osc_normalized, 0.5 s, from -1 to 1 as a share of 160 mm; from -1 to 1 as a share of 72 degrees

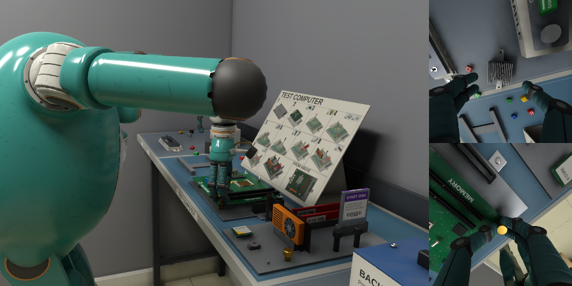R 364 -188 894, 0 -1 -100, -66 -75 0, 6, tips 0 -12 146, 12 9 147, -12 14 147. L 555 396 938, -1 1 -100, 94 -33 -1, 75, tips 0 47 145, 12 -46 146, -12 -46 147. Base. Camera 45 -966 1223, 35 91 -23, 94 -35 2

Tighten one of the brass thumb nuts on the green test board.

[0.002, -0.013, 0.002, -0.005, -0.004, -0.818, 1.00, 0.000, 0.000, 0.000, 0.000, 0.000, 0.000, 0.000, 0.000, 0.000, 0.000, 0.000, 0.000, 0.000, 0.000, 0.000, -0.20, 0.000, 0.000, 0.000, 0.000, 0.000, 0.000, 0.000, 0.000, 0.000, 0.000, 0.000, 0.000]
